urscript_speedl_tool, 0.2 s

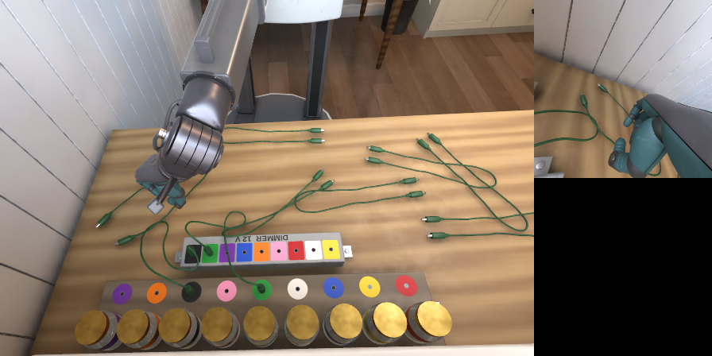R -231 517 302, -3 100 -5, -87 0 49, 7, tips 17 29 104, 18 67 105, 7 36 87, -8 32 79, -18 32 71. Base. Camera 582, -4 83 56, 100 5 0

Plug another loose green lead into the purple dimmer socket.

speedl(in_tool([0.039, 0.040, 0.023, -0.04, 0.24, 0.66]), a=5)
rq_move(236)
set_thumb([0.000, 0.000, 0.000])
set_index([0.000, 0.000, 0.000])
set_middle([0.000, 0.000, 0.000])
set_ring([0.000, 0.000, 0.000])
set_little([0.000, 0.000, 0.000])
set_base([0.000, 0.000, 0.00])
